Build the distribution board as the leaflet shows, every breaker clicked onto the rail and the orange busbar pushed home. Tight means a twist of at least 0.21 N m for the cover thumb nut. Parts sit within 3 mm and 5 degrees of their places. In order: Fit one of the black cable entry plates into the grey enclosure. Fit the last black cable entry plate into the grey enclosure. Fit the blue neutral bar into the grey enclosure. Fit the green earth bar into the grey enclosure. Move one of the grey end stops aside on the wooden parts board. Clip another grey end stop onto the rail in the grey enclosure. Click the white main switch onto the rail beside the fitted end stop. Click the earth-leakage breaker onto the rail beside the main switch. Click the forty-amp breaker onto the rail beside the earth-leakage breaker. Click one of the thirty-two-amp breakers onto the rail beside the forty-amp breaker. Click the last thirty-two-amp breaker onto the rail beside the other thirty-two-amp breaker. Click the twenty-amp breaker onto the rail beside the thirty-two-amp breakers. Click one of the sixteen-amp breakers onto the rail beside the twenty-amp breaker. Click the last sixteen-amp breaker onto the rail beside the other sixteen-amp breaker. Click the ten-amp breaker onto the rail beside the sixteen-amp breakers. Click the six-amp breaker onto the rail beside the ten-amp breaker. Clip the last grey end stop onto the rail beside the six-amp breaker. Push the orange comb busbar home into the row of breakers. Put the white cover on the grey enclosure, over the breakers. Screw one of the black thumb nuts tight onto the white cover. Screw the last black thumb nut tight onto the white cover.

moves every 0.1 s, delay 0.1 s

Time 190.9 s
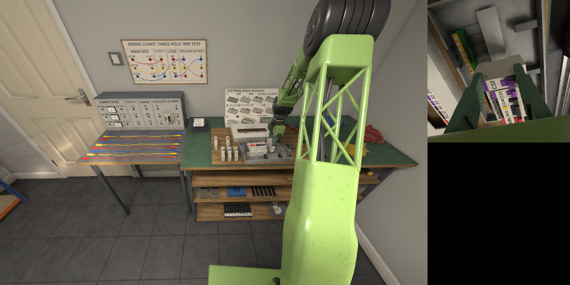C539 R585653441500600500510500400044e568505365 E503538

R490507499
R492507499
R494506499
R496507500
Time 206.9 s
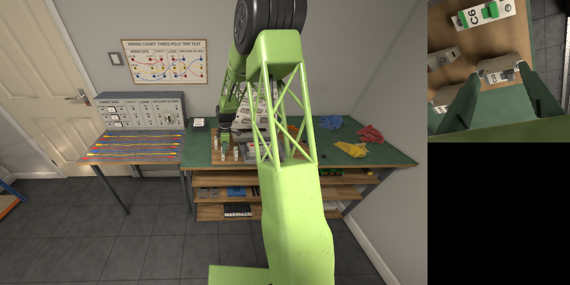C539 R511658431500600500502500400059e525502362 E503538

R500508501
hold
R500501500
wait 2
R500500500500501500470
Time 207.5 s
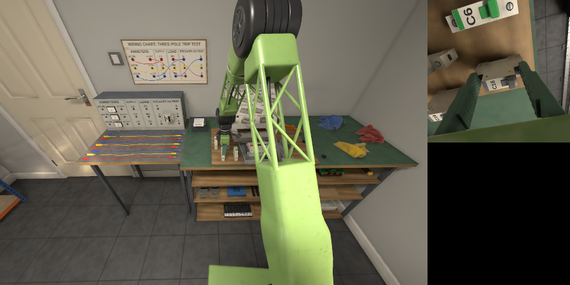C539 R511661431500600500502500400059e524504364 E503538

hold
hold
hold
hold
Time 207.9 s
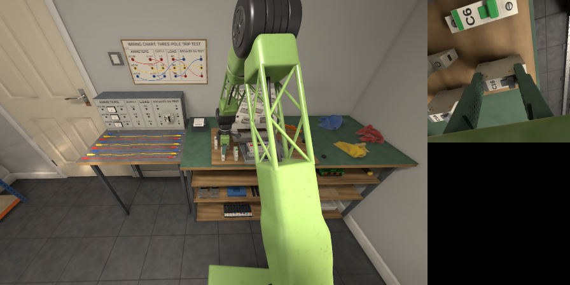C539 R511661431500600500501500400045e524504364 E503538

hold
R500499500
R500491500
R501481500500499500500
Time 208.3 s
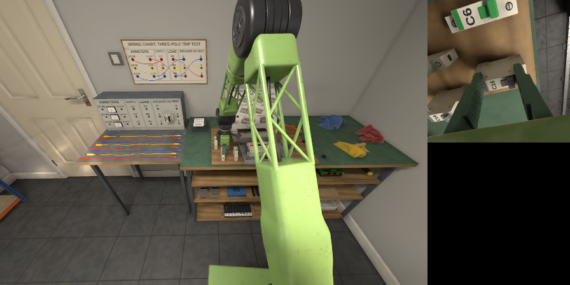C539 R511661431500600500501500400044e524504364 E503538

R507468501
R514459502
R525458503
R534461505500499500500
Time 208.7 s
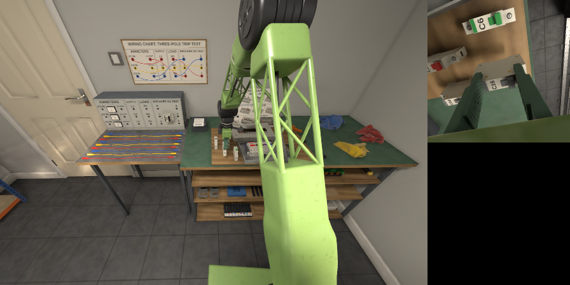C539 R514648431500600500502500400044e527498357 E503538

R542468506
R545472506500499500500
R548478507500498500500
R550482507
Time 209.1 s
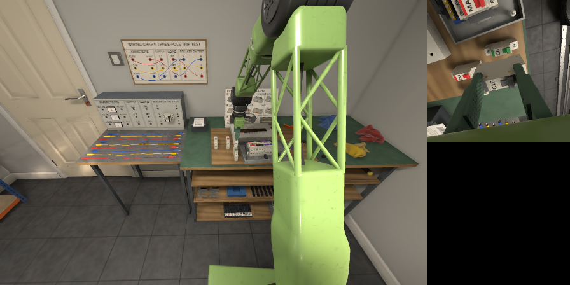C539 R531634434499600500503500400044e538492349 E503538

R552487507500499499500
R552490508500498499500
R552494508
R553498507500499500500
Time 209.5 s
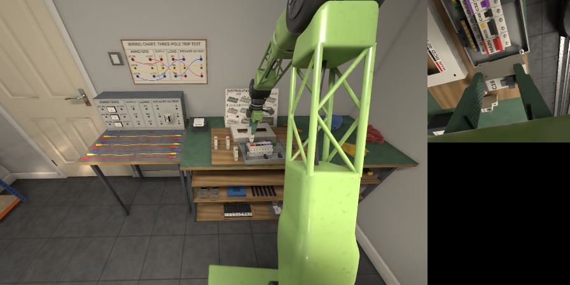C539 R553627437500600500506500400044e549491347 E503538

R553503507500498500500
R553508507
R551514508500499499500
R547521507500499499500
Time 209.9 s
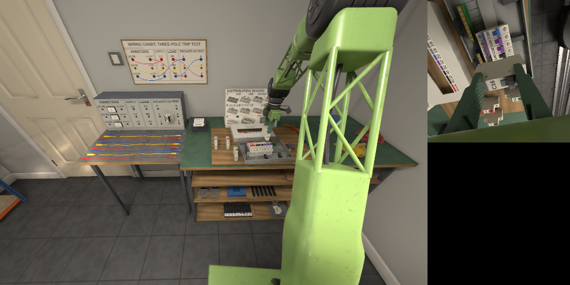C539 R576628440499600500508500400044e561493350 E503538

R539531505
R530536504500499500500
R517535502
R506530501
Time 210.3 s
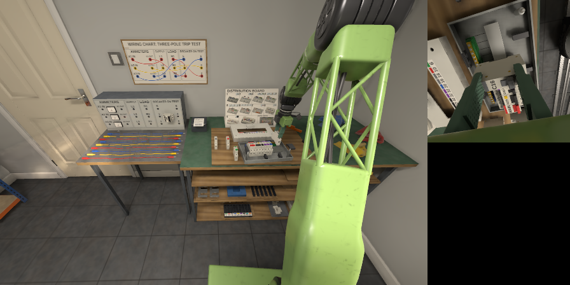C539 R594643442499600499510500400044e573503361 E503538

R501521500
R500513500
R500507500
R500504500
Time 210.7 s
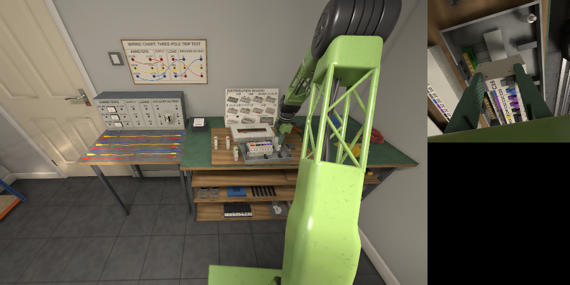C539 R595651442500600500510500400044e574505364 E503538

hold
hold
hold
R495503500
R491506499
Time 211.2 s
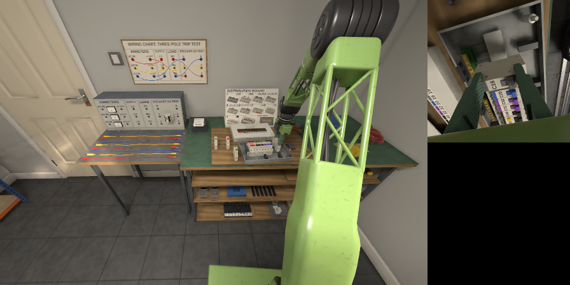C539 R595652442500600500510500400044e574506365 E503538

R489508499
R489507499
R491507499
R494507499501500500500
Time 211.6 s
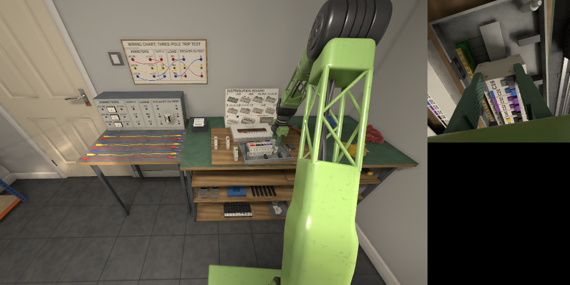C539 R591655442500600500510500400044e572507366 E503538

R497507500
R498507500
R499507500
R500506500
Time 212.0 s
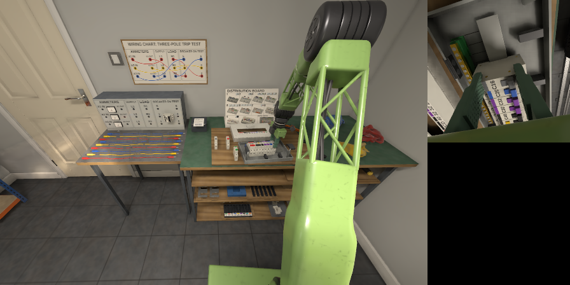C539 R589658442500600501510501400044e572508367 E503538

R500507500
R500508500
R500508500
hold
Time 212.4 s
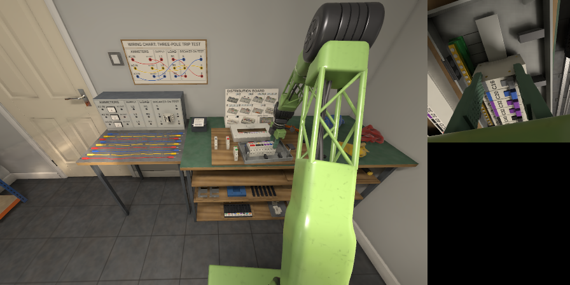C539 R589659442500600500510500400044e572508368 E503538

R500505500
R500502500
R500499500500500500500
R500497500
hold
hold
R500499500
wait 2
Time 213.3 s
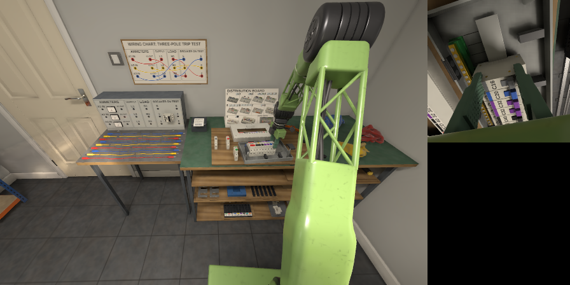C539 R589659442500600500509500400044e572508368 E503538

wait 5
R500500500500500500514
hold
hold
hold
R500498500
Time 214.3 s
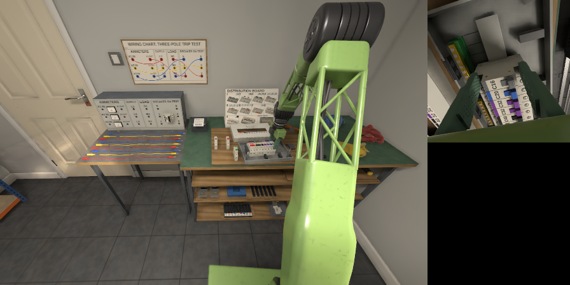C539 R589659442500600500509500400058e572508368 E503538

R499490500
R495481500
R484474502
R471471506500501500500
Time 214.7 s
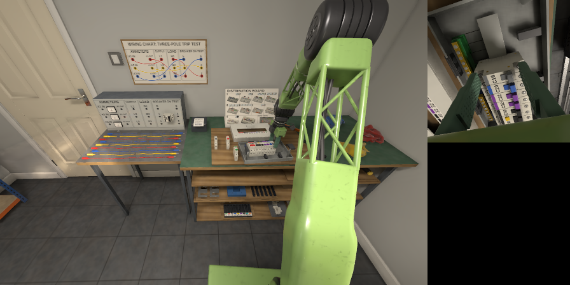C539 R588653442500600500509500400058e569504364 E503538

R459473508
R453479508500501500500
R450484509500502500500
R449488509
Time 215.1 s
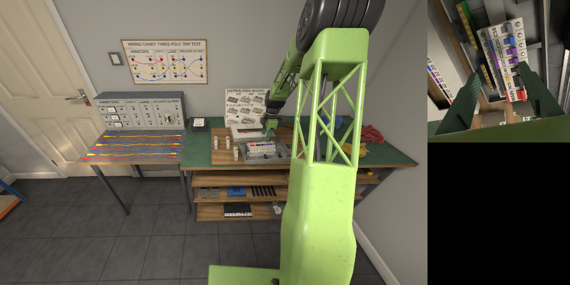C539 R570642445500600501508501400058e557500361 E503538

R448492510500501500500
R448494510500501500500
R448496510
R448498509500501501500
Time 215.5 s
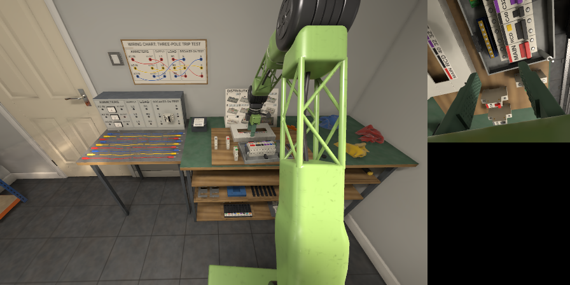C539 R547639450501600500506500400058e545500362 E503538

R447500509500502501500
R447501510500502500500
R448504510
R449507509500501500500
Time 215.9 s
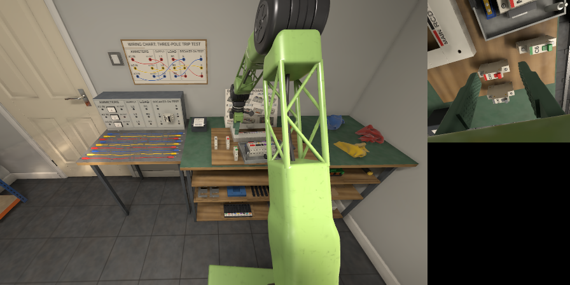C539 R524639454501600500503500400058e532503365 E503538

R451511509
R456516508500501501500
R467518506500501501500
R479519504
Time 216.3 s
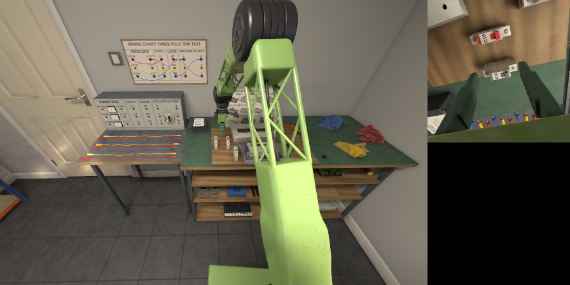C539 R504644457500600500502500400058e521509370 E503538

R490516502
R497511500
R500507500
R500504501
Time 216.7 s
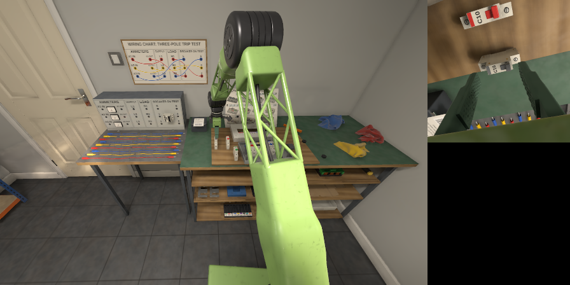C539 R500651458500600500502500400058e519512373 E503538

R500501500
hold
hold
hold
R500509500
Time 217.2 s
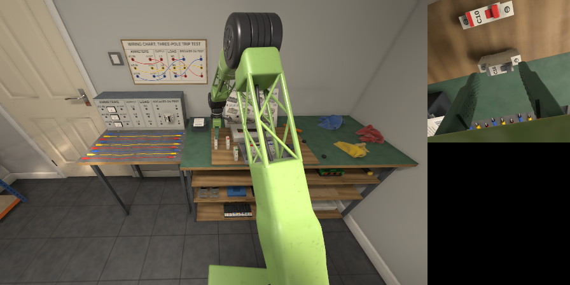C539 R500651458500600500502500400058e519512373 E503538

R500517500
R500520500
R500517499
R500514500
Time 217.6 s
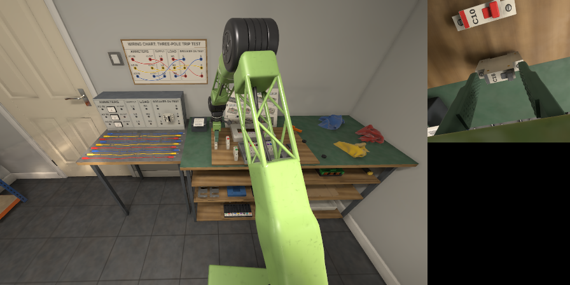C539 R500658458500600500502500400058e519515376 E503538

R500509500
R500503500
hold
hold
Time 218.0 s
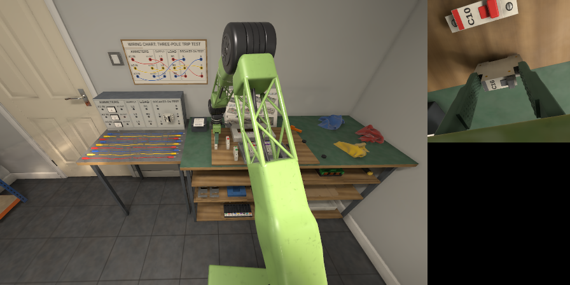C539 R500661458500600500502500400058e518517377 E503538

R500500500500501500471
hold
hold
hold
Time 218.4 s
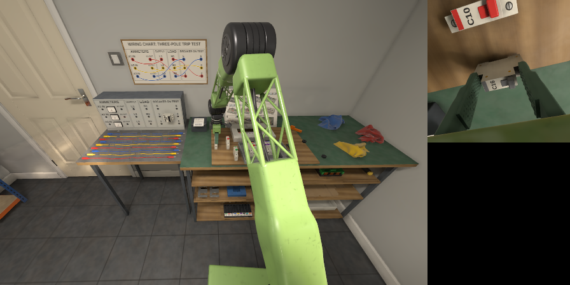C539 R500661458500600500501500400058e518517378 E503538

hold
hold
hold
hold
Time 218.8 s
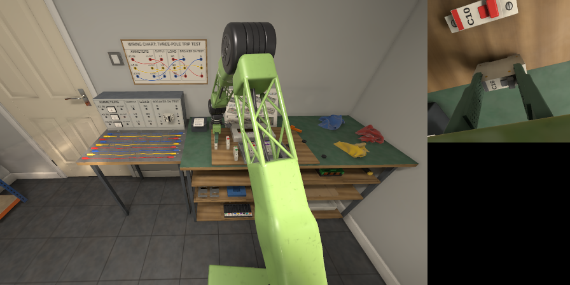C539 R500661458500600500501500400044e518517378 E503538

R500495500
R500486500500499500500
R502473499
R506462499
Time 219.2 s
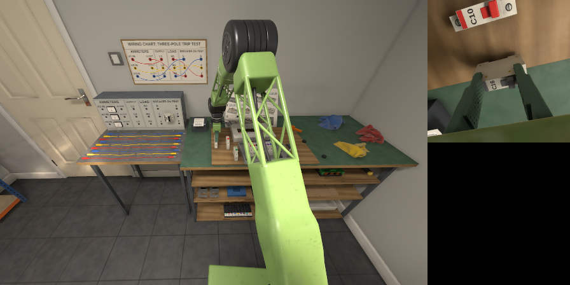C539 R500657458500600500502500400044e519516376 E503538

R516458498
R529461495
R541468493500499500500
R547475493
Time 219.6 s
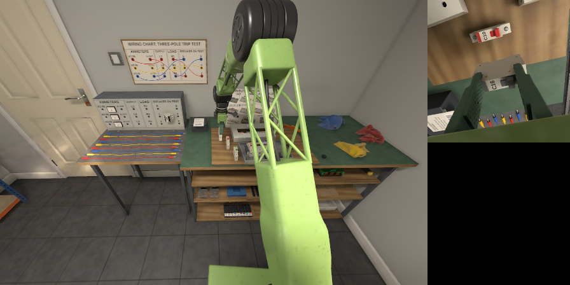C539 R510640457500600500502500400044e524507368 E503538

R550481493499499500500
R552485492
R553487492500499499500
R553490492500498499500
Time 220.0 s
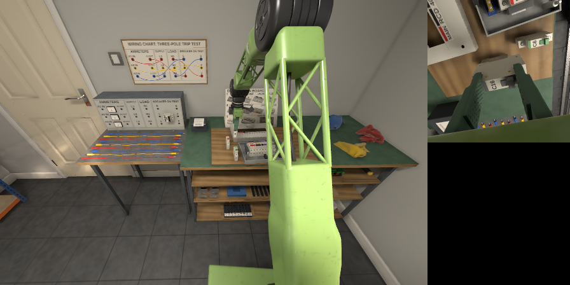C539 R531632453500600500504500400044e537500361 E503538

R553494492
R554496492500499500500
R554497492500499500500
R554500492500499500500
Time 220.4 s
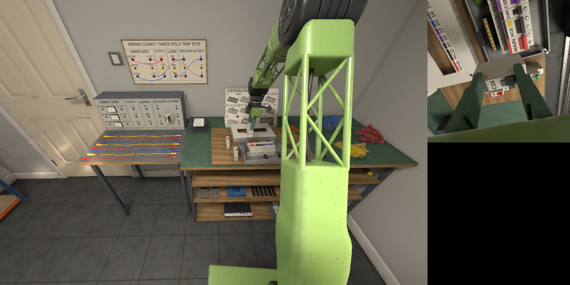C539 R555630450500600500506500400044e549497357 E503538

R554503492500498499500
R554505492
R553509492500499500500
R552513492500499500500
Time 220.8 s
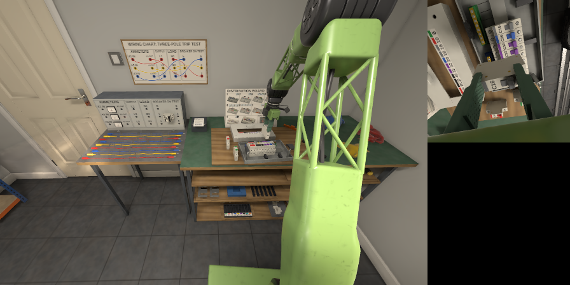C539 R578631446500600500508500400044e561497356 E503538

R548519493
R541526494500499499500
R529530496
R513531498
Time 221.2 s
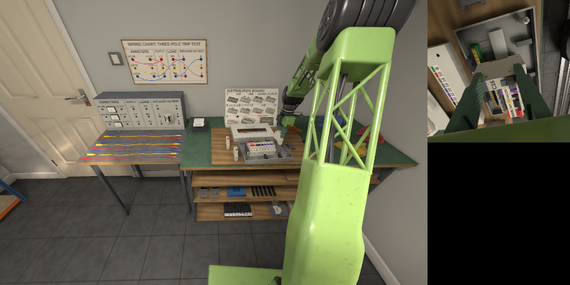C539 R598641443500600500510500400044e573501358 E503538

R503526499
R500517500
R500510500
R499505500
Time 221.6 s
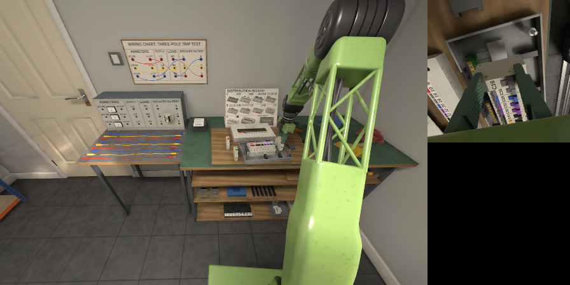C539 R600651443500600500510500400044e576506364 E503538

R499502500
hold
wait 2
R496503499
R491506499
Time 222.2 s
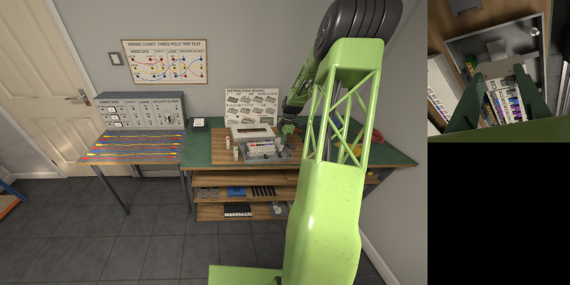C539 R599652443500600500510500400044e576506365 E503538

R489508499
R490508499
R492508499
R494507499
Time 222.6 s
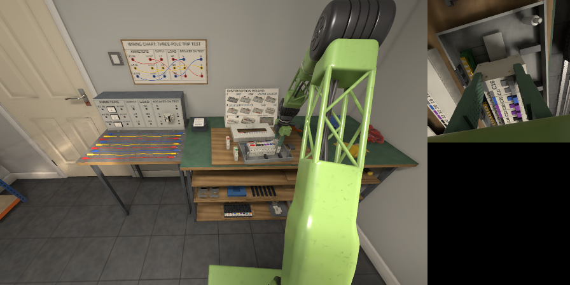C539 R595655442501600500510500400044e574507366 E503538

R496507500
R498507500
R499507500
R500506499
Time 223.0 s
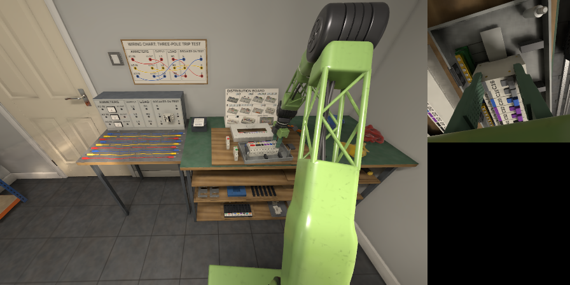C539 R594658442501600500510500400044e574508368 E503538

R500507500
R500508500
hold
hold
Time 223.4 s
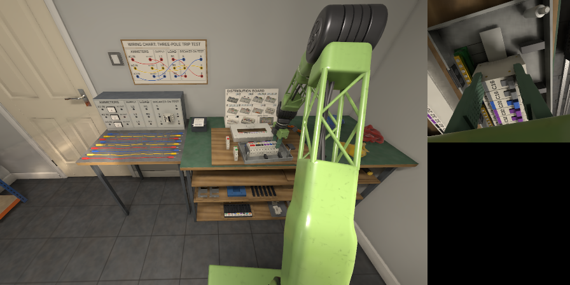C539 R594659442500600500510500400044e574509368 E503538

R500504500
R500501500
R500499500500500500500
R500497500
hold
hold
R500499500
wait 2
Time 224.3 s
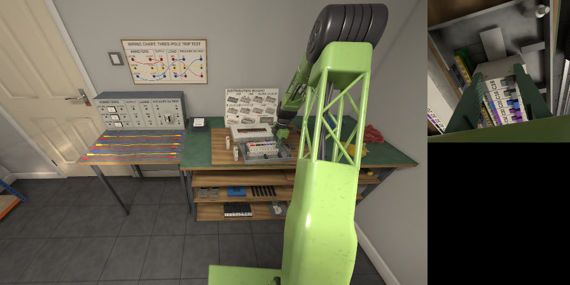C539 R594659442500600500510500400044e574509368 E503538

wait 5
R500500500500500500511
hold
hold
hold
R500498500
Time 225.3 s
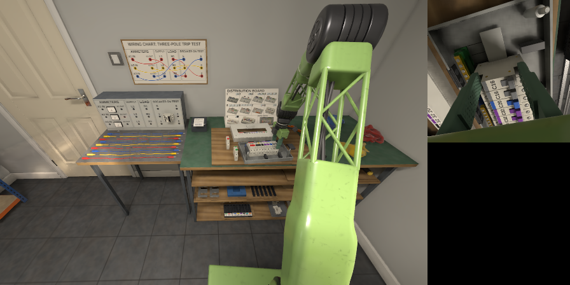C539 R594659442500600500510500400055e574509368 E503538

R500490500
R499481500
R495475500
R487473503
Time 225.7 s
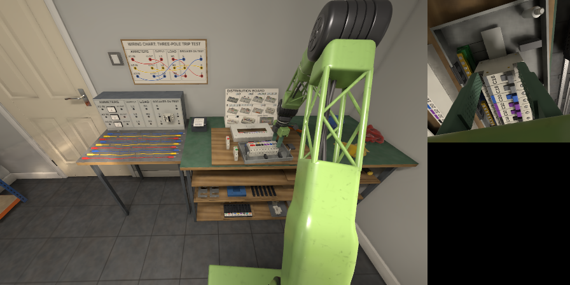C539 R594654442500600500510500400055e573507366 E503538

R472474506500501500500
R458479509500502500500
R451485511500502500500
R449489511
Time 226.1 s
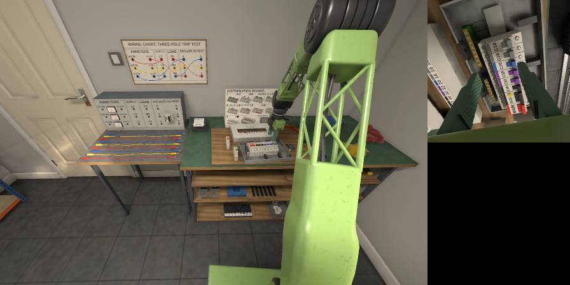C539 R582644445500600500508500400055e566502361 E503538

R448493512500502500500
R448496512
R448498512500502501500
R447500511
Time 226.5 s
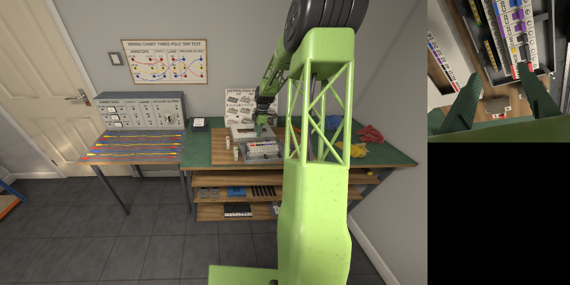C539 R557640450501600500505500400055e550502363 E503538

R447502512500502500500
R448504512
R450509511500501500500
R455513510500501501500
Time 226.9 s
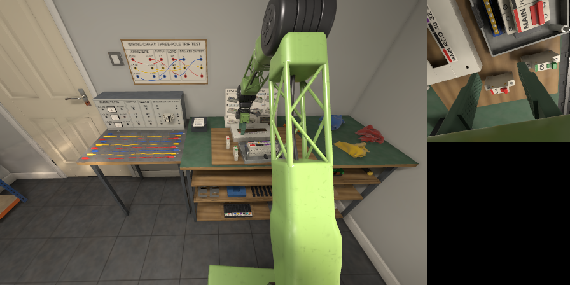C539 R537641455501600500503500400055e540504366 E503538

R465516508500501501500
R477517504
R489515502500501500500
R496511501
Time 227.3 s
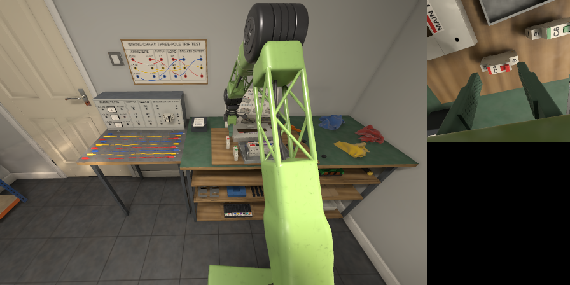C539 R521647458500600500502500400055e532509371 E503538

R499507500
R500504500
R501502500
hold
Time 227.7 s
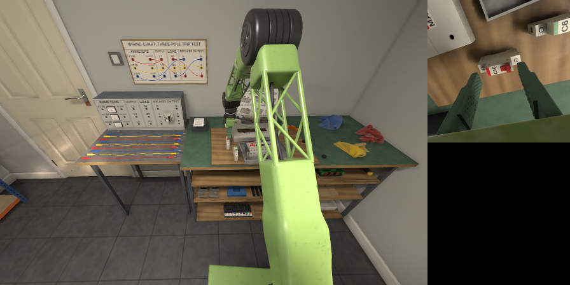C539 R520651458501600500501500400055e531511373 E503538

hold
hold
R500509500500500500504
R500517500
R499521501
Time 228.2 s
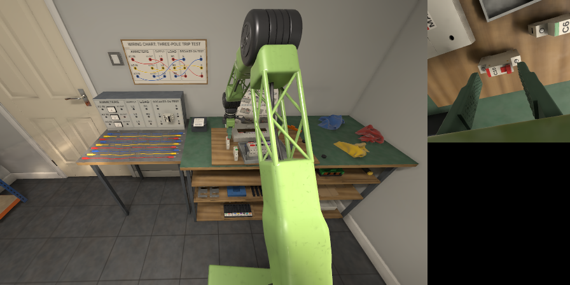C539 R520654459500600500501500400059e531512375 E503538

R499518500
R500513500
R500508500
R500503500
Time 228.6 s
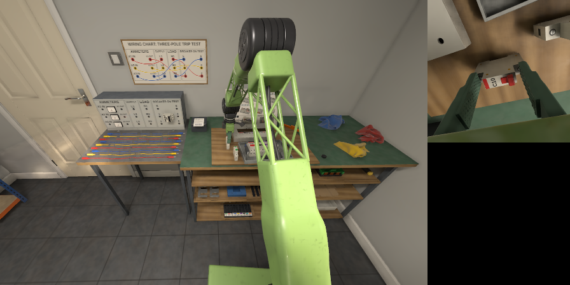C539 R520661459500600500501500400059e530515378 E503538

R500501500
hold
hold
R500500500500499500470
hold
